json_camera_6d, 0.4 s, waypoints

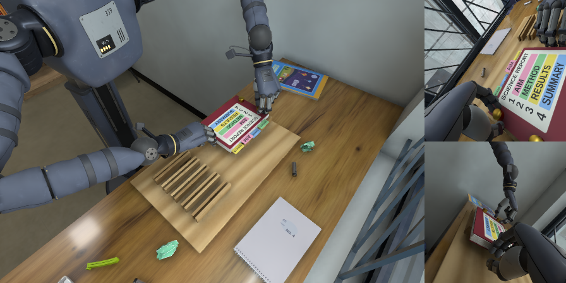R -26 -4 750, 42 30 86, 68 -73 -8, 8, tips 15 35 124, 21 58 125, 4 58 126, -12 59 122, -28 61 109. L 165 -120 804, 2 62 79, -26 -76 60, 22, tips 13 -28 124, 23 -64 125, 6 -65 124, -10 -43 57, -22 -42 52. Camera 630, -3 -62 -78
{"right": {"position": [-0.026, -0.004, 0.750], "rotation": [-0.602, -0.614, 0.511, 0.677, -0.732, -0.082], "gripper": 0.008, "thumb": [0.015, 0.035, 0.124], "index": [0.021, 0.058, 0.125], "middle": [0.004, 0.058, 0.126], "ring": [-0.012, 0.059, 0.122], "little": [-0.028, 0.061, 0.109]}, "left": {"position": [0.165, -0.120, 0.804], "rotation": [-0.966, 0.215, -0.145, -0.259, -0.756, 0.601], "gripper": 0.022, "thumb": [0.013, -0.028, 0.124], "index": [0.023, -0.064, 0.125], "middle": [0.006, -0.065, 0.124], "ring": [-0.010, -0.043, 0.057], "little": [-0.022, -0.042, 0.052]}}

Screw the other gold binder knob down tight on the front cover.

{"right": {"position": [-0.026, -0.004, 0.750], "rotation": [-0.602, -0.614, 0.510, 0.677, -0.731, -0.081], "gripper": 0.008, "thumb": [0.015, 0.035, 0.124], "index": [0.021, 0.058, 0.125], "middle": [0.004, 0.059, 0.125], "ring": [-0.012, 0.059, 0.122], "little": [-0.028, 0.061, 0.110]}, "left": {"position": [0.166, -0.120, 0.804], "rotation": [-0.715, 0.559, -0.420, -0.699, -0.553, 0.454], "gripper": 0.021, "thumb": [0.013, -0.027, 0.124], "index": [0.023, -0.063, 0.124], "middle": [0.006, -0.065, 0.124], "ring": [-0.010, -0.042, 0.057], "little": [-0.021, -0.041, 0.051]}}
